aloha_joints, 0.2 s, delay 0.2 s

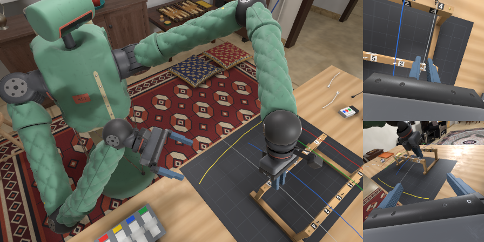R joints 53 4 -41 124 -150 81 24, 678 198 1036, 62 72 -31, 75 -66 0, 110. L joints -43 130 42 97 -78 64 46, 854 425 980, 34 5 -94, 16 -99 0, 16. Torso joints 456. Camera 960 50 1586, -58 29 -76, 46 89 -1
[-0.747, 2.261, 0.733, 1.698, -1.353, 1.125, 0.797, 0.15, 0.926, 0.078, -0.718, 2.158, -2.621, 1.408, 0.426, 1.00, 0.456]

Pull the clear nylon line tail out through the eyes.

[-0.747, 2.261, 0.733, 1.697, -1.352, 1.125, 0.796, 0.00, 0.926, 0.078, -0.718, 2.158, -2.621, 1.408, 0.426, 1.00, 0.456]
